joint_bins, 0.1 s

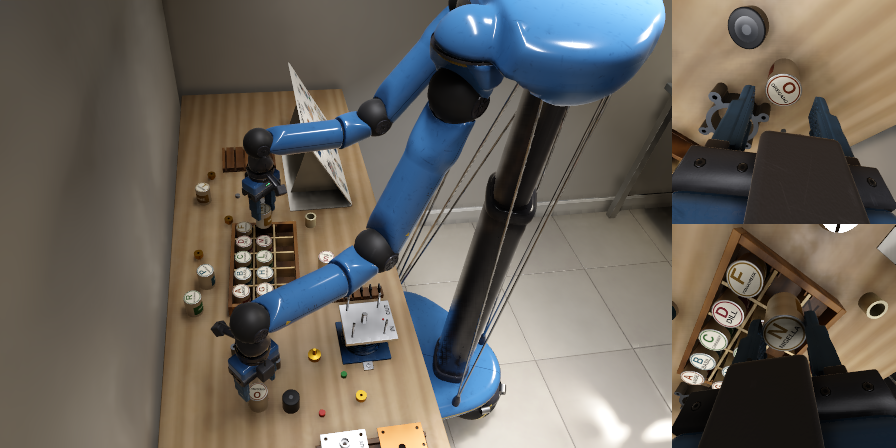R joints -38 34 63 0 -97 64, 516 125 967, -1 0 -100, -44 -90 0, 42. L joints 53 21 78 0 -99 96, 370 603 933, 0 0 -100, 51 86 0, 59. Torso joints 804. Base. Camera 119 1154 2017, 13 -69 -71, -97 -23 5

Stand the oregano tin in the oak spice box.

128 127 122 128 135 128 90 128 128 124 128 132 128 161 128 128 128 128
